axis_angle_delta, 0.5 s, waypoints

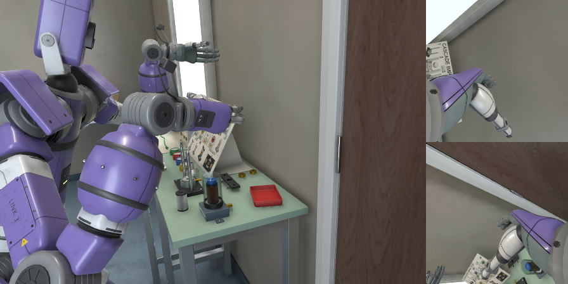R 464 -86 365, 7 100 1, 92 -6 -38, 96, tips 15 -12 123, 23 106 124, 6 106 125, -10 40 74. L 483 400 498, 94 -33 3, -32 -90 28, 96, tips 15 12 123, 21 -106 124, 4 -106 125, -13 -107 122. Base. Camera 442 -757 473, 1 96 -28, 100 -4 -8

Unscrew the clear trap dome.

right position: -0.4 0.8 -1.6; rotation: -0.79 -0.39 0.47 10.8; gripper: 8.2; thumb: 0.0 1.1 0.1; index: 0.0 -1.4 0.1; middle: 0.0 -1.1 0.0; ring: 0.0 0.0 -0.8
left position: -0.1 0.0 0.1; rotation: 0.06 1.00 0.03 0.2
base: 0.0 0.0 0.0
